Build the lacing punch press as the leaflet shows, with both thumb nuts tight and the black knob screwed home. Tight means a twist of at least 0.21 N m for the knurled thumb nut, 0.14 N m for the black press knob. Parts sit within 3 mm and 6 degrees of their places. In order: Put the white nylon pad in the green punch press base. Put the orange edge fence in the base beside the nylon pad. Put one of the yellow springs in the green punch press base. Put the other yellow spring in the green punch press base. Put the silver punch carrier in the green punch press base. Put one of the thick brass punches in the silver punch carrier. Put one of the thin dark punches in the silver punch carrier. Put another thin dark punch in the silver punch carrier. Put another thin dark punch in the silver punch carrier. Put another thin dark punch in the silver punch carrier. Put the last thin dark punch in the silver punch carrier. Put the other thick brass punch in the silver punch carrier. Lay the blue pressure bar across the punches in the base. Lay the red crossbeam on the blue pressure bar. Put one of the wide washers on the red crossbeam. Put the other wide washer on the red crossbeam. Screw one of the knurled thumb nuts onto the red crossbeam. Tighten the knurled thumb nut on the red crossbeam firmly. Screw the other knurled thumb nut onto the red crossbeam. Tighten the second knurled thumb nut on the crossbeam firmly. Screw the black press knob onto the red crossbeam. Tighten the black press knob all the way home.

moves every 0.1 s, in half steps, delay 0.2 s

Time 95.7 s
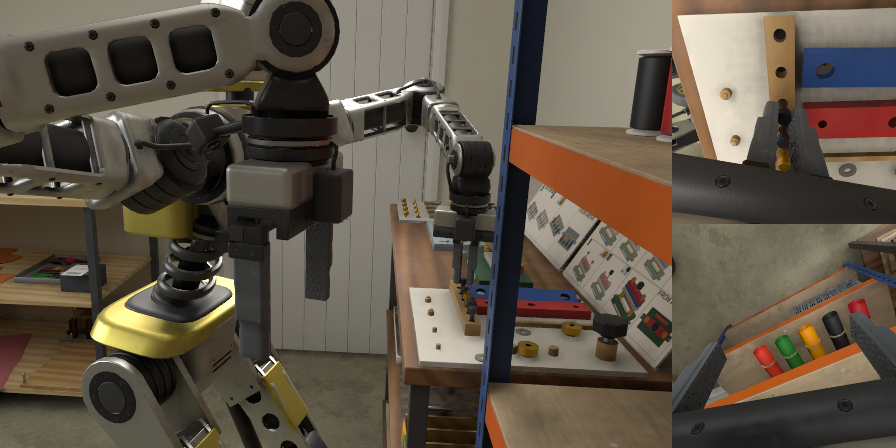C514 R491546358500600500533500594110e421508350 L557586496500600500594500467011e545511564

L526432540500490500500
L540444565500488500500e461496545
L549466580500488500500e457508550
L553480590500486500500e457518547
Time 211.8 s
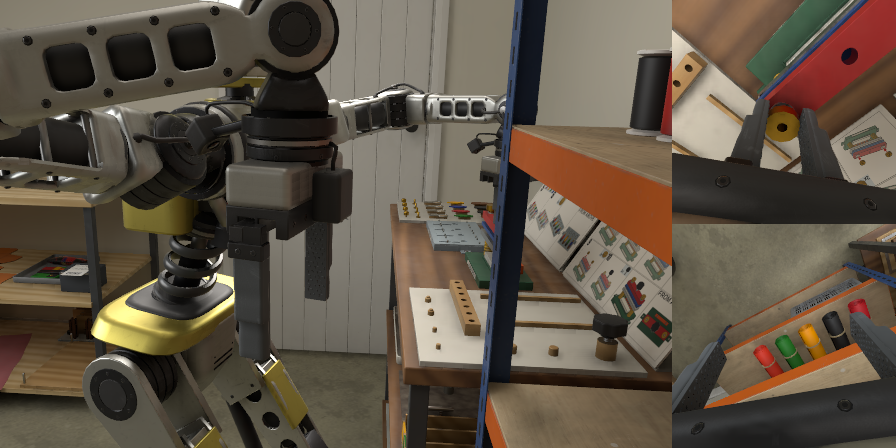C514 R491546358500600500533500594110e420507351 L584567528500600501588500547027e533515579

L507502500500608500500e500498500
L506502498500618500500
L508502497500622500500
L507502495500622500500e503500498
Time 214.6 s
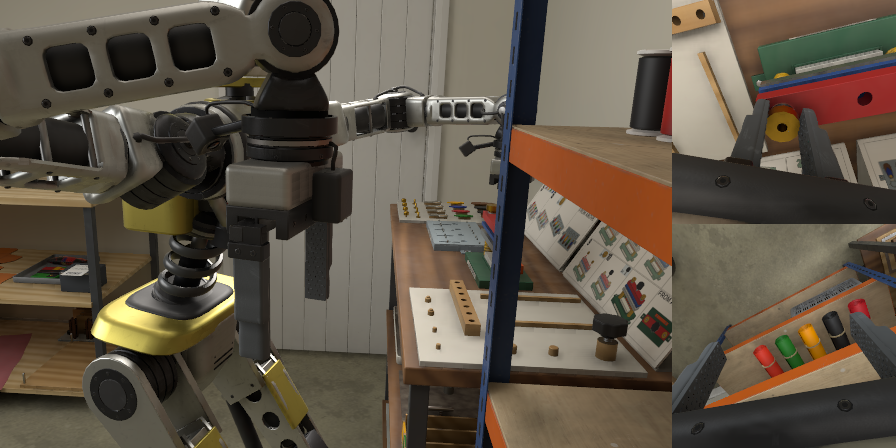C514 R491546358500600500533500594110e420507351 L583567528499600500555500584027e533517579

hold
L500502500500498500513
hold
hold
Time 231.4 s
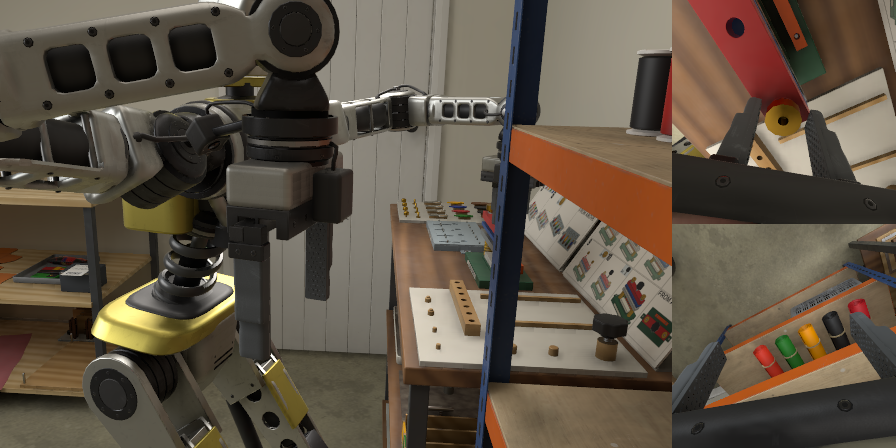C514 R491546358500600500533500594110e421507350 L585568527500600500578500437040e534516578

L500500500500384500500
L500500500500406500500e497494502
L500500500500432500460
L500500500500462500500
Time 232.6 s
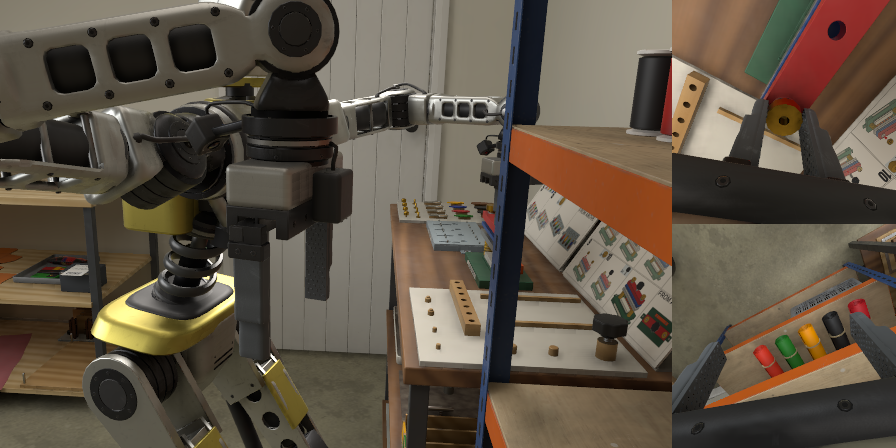C514 R491546358500600500533500594110e421507350 L585568527500600500599500515028e534515578

L500500500500620500500e498498501
L500500500500620500500
L500500500500620500500
L500500500500620500500
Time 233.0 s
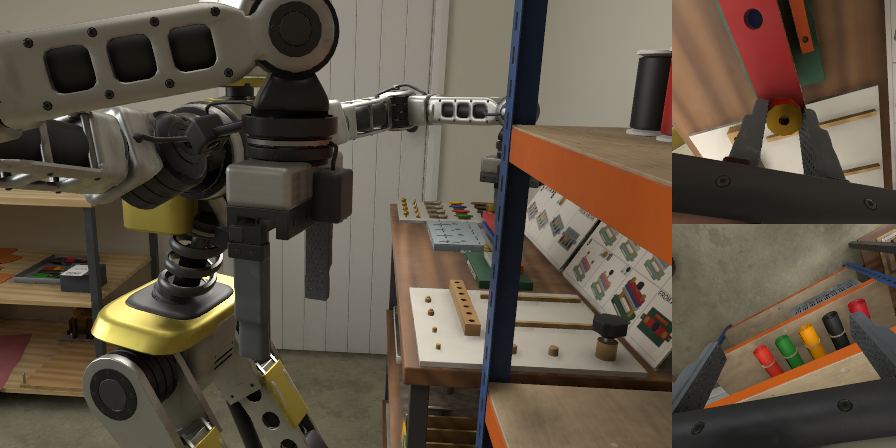C514 R491546358500600500533500594110e421507350 L585568527500600500575500434028e534516578

L502500499500620500500e500500500
L502500499500618500500
L502500499500618500500
L502500499500620500500e500498500
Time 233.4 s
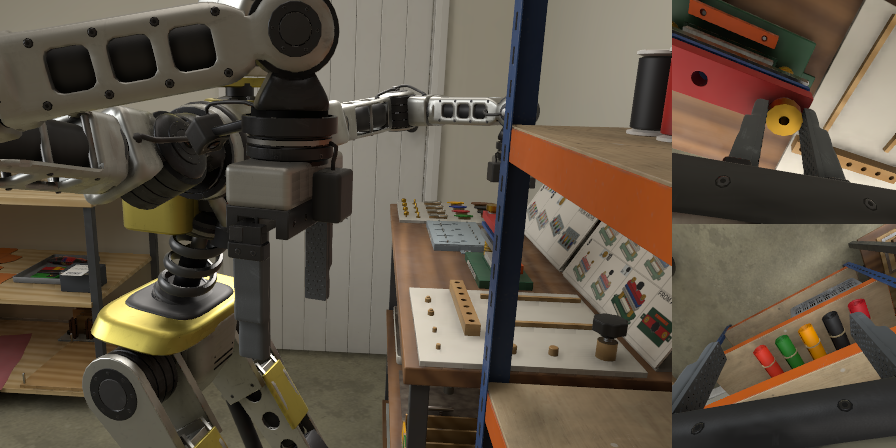C514 R491546358500600500533500594110e421508350 L585568527500600500497500400028e534516578

L502500499500620500500
L502500499499620498500
L502500499499620498500
L502500499500620500500
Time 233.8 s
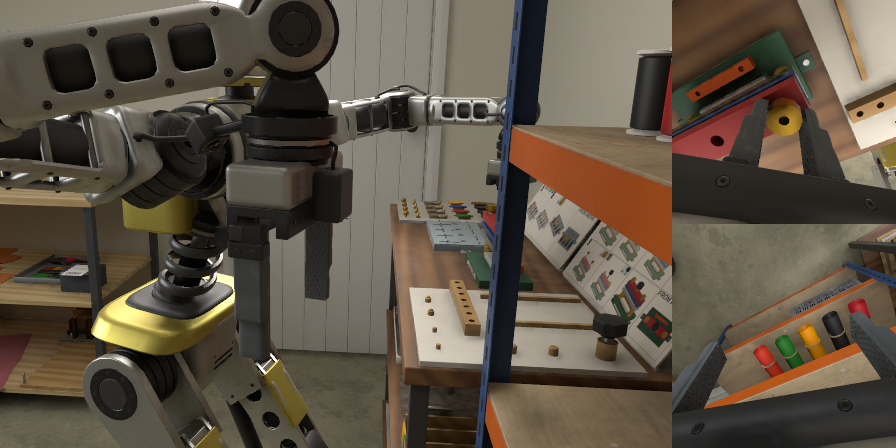C514 R491546358500600500533500594110e421507350 L585568527499600500421500439028e534516578

L500500497500620500500e498498501
L500500497500620500500
L500500497500620500500
L499500498499620498500
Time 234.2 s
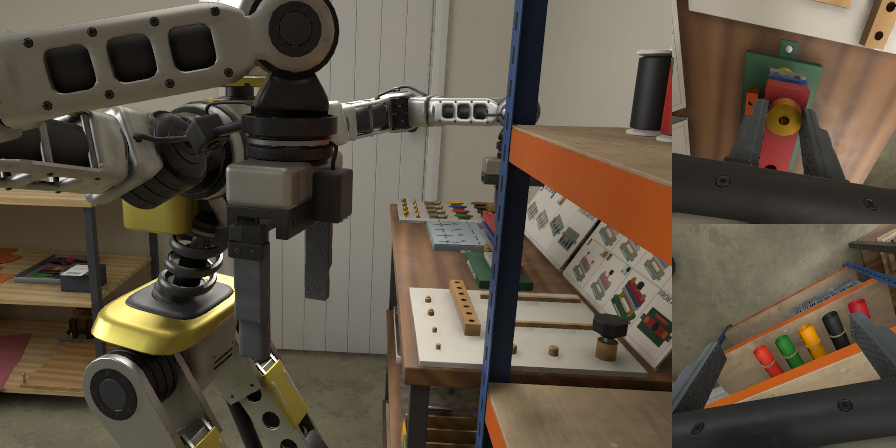C514 R491546358500600500533500594110e421507350 L585568527500600500403500522028e534517578

L499500498500620500500e498498501
L499500498500620500500
L500500500500620500500
L500500500500620500500
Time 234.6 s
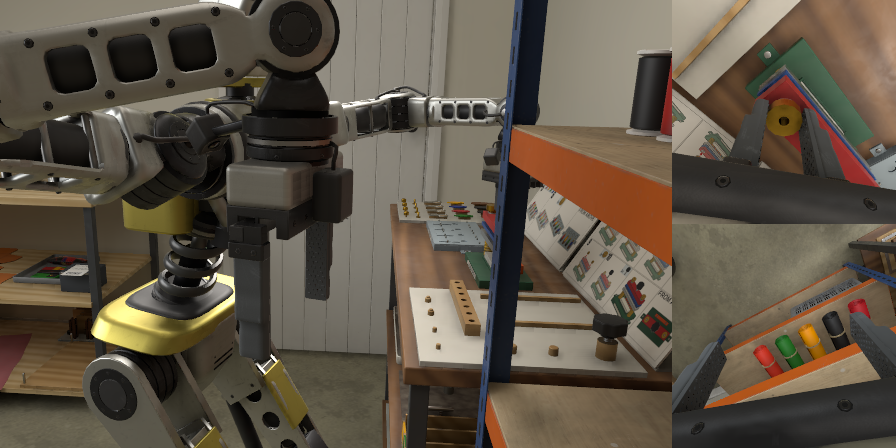C514 R491546358500600500533500594110e421508350 L585568527500600500456500590028e534517578

L502500499500616500500e500500500
L502500499500596500500
L502500499500570500500
L499500498500538500500
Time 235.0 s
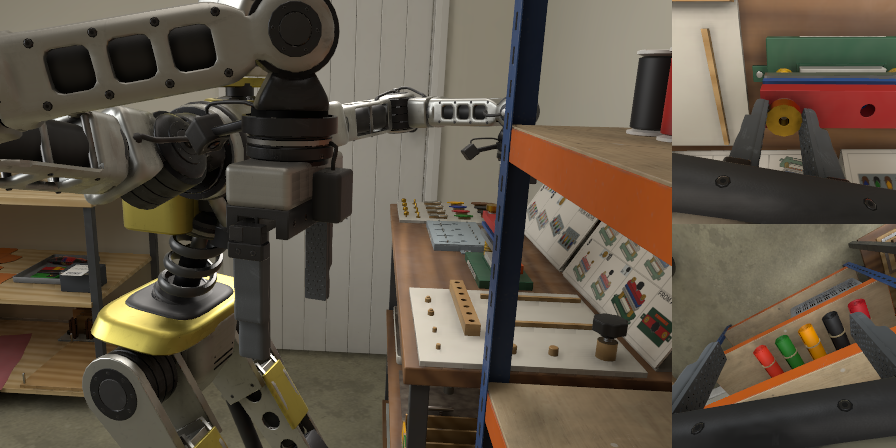C514 R491546358500600500533500594110e421508350 L585568527500600500539500592028e534517578

hold
hold
L500500500500500500513
hold
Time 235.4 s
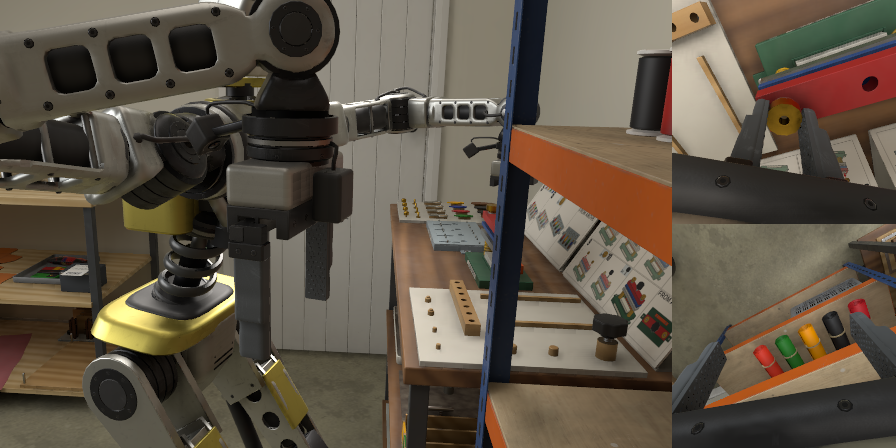C514 R491546358500600500533500594110e421508350 L585568527500600500560500580027e534517578

hold
hold
L500500500500496500500
L500500500500476500500
L500500500500452500500
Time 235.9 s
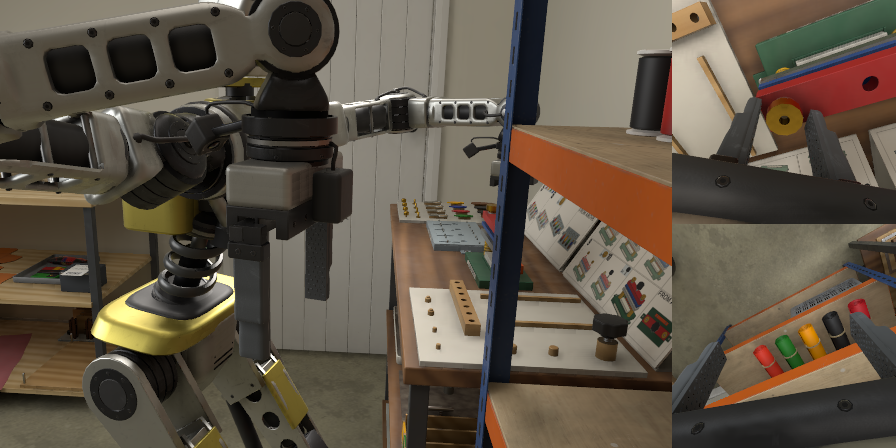C514 R491546358500600500533500594110e421508350 L585568527500600500560500580040e534517578

L498500501500422500500e498496501
L498500501500400500500
L500500500500390500500
L500502500500386500500
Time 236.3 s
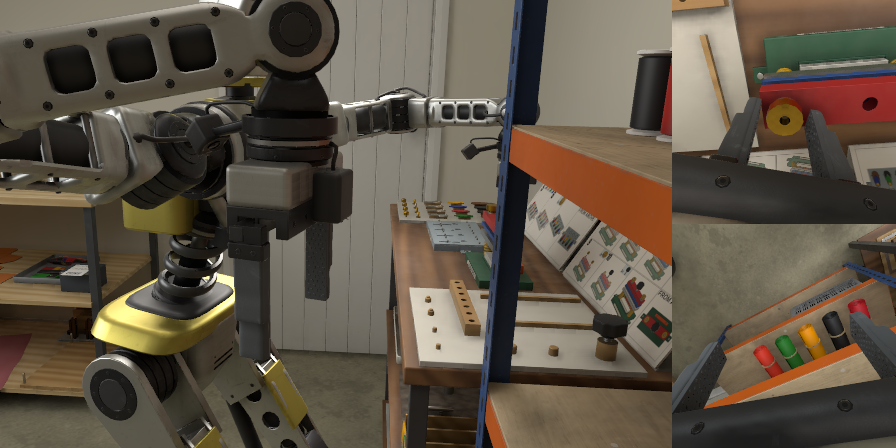C514 R491546358500600500533500594110e421507350 L585568527500600500529500596040e534517578

L500500500500386500500e498496501
L500500500500388500500
L502500499500388500500
L500500500498386501500
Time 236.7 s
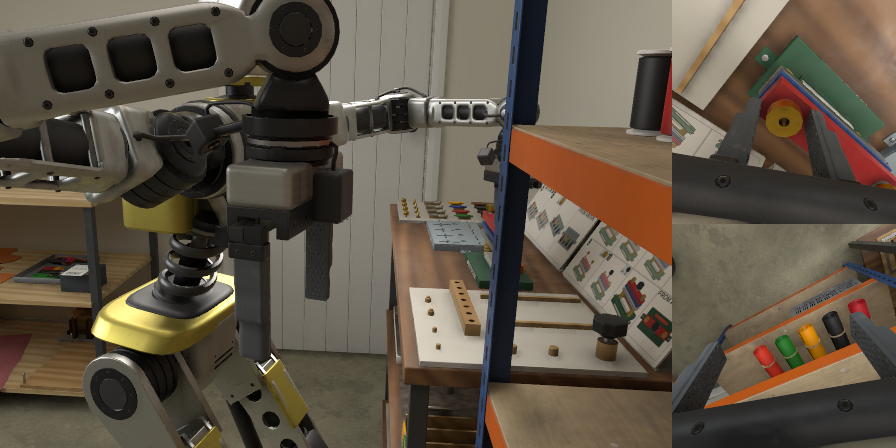C514 R491547358500600500533500594110e421507350 L585568527500600500458500591040e534517578

L500500500499386498500e497498502
L500500500500386500500
L500500500500388500500
L500500500500388500500
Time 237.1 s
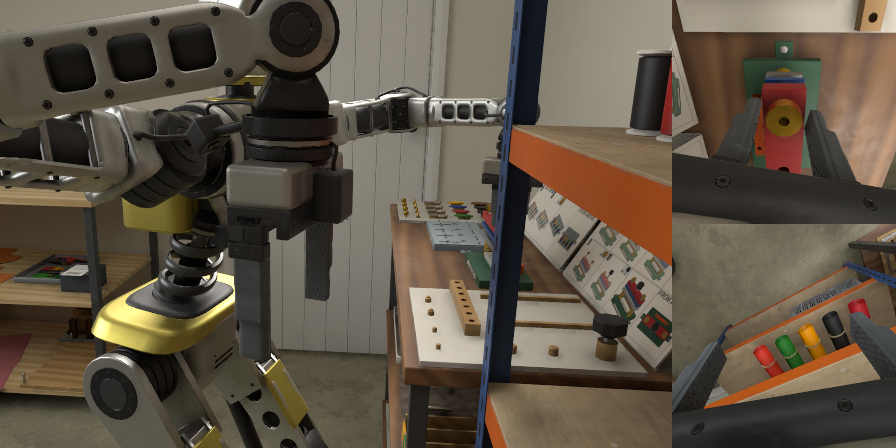C514 R491546358500600500533500594110e421507350 L585568527500600500402500520040e534517578

L500500500500388500500e497496502
Re500494503 L500500500500386500500
L500500500500386500500
L500500500500388500500
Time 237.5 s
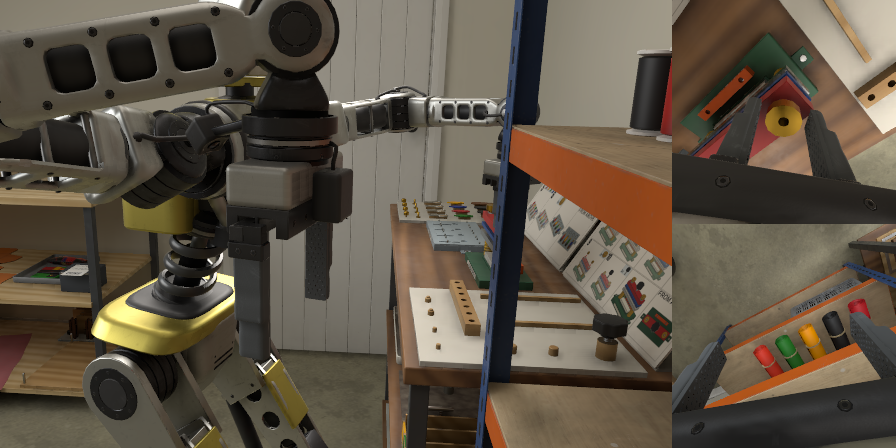C514 R491546358500600500533500594110e421508350 L585568527500600500419500441040e534517578

L500500500500388500500e498494501
L500500500500390500500
L500500500500410500500
L500500500500436500460
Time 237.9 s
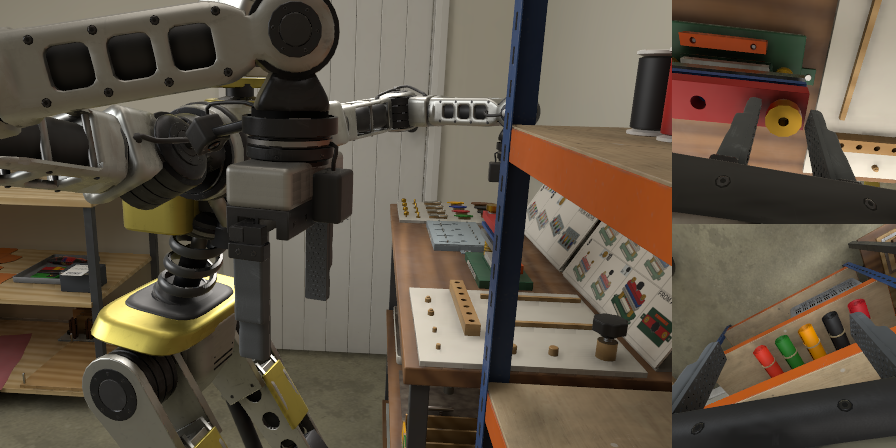C514 R491546358500600500533500594110e420507351 L585568527500600500490500400040e534516578

L500500500500464500500
hold
hold
L499500498500504500500
